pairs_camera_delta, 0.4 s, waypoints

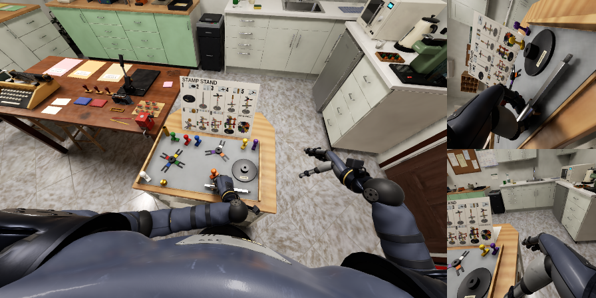R 311 51 568, -60 16 79, 44 -76 49, 96, tips 15 -12 123, 21 106 124, 4 106 125, -13 107 122, -28 104 102. L -20 179 700, -48 32 82, -15 89 -44, 15, tips 15 -32 124, 24 -62 125, 6 -62 124, -10 -40 61, -21 -39 55. Base. Head 8 57. Camera 716, 0 -54 -84

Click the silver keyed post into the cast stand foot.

R: thumb thumb_x=+0 thumb_y=+0 thumb_z=+0 | L: position x=+11 y=-27 z=-26 rotation rx=-1.8 ry=+6.4 rz=-4.1 grip=-15 thumb thumb_x=+3 thumb_y=-26 thumb_z=-11 index index_x=-3 index_y=+15 index_z=-5 middle middle_x=+0 middle_y=+12 middle_z=-5 ring ring_x=+0 ring_y=-1 ring_z=-4 little little_x=+0 little_y=+0 little_z=-3 | base forward=+0 left=+0 turn_left=+0.0
